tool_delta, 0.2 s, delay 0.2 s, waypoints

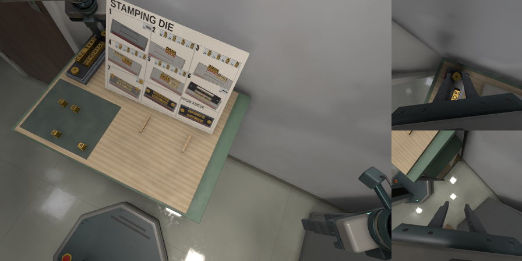R 344 512 -32, -1 100 1, 98 0 18, 50. L -278 660 615, -2 96 29, 100 0 7, 31. Base. Camera 717, 10 94 34, 99 -10 0

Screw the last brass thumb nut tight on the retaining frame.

R500499499500500499500 L501499499485500551469 B500500500
